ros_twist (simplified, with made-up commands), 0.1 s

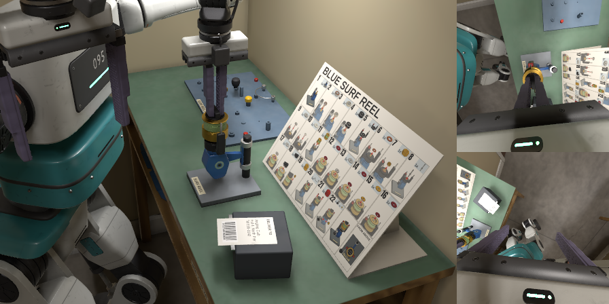R 243 -278 405, 0 0 -100, -63 -78 0, 128. L 335 145 218, 0 0 -100, 85 53 0, 12. Base. Camera 552 -786 757, -16 81 -56, 98 20 1

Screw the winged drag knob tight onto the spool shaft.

right_twist: {linear: {x: 0.000, y: 0.000, z: 0.000}, angular: {x: 0.00, y: 0.00, z: 0.00}}
right_gripper: {position: 0.128}
left_twist: {linear: {x: 0.000, y: 0.000, z: 0.000}, angular: {x: 0.00, y: 0.03, z: -0.19}}
left_gripper: {position: 0.052}
cmd_vel: {linear: {x: 0.000, y: 0.000}, angular: {z: 0.00}}
